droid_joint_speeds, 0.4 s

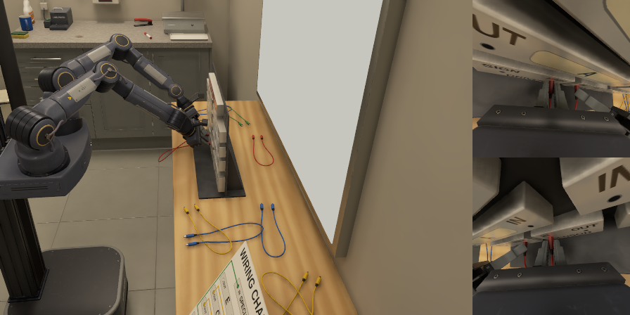R joints -55 96 -55 67 -65 -27 144, 637 171 59, 57 41 -71, 0 -87 -50, 10. L joints 45 65 38 81 -30 17 -4, 641 262 60, 55 -43 -72, -1 -86 50, 10. Torso joints 579. Base. Camera 486 -1441 950, 15 85 -51, 99 -15 4

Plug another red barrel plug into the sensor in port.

[0.01, 0.00, 0.01, 0.00, 0.03, -0.01, -0.02, 0.75, 0.00, 0.00, 0.00, 0.00, 0.00, 0.00, 0.00, 0.72, 0.000, -0.001, 0.000, 0.001]
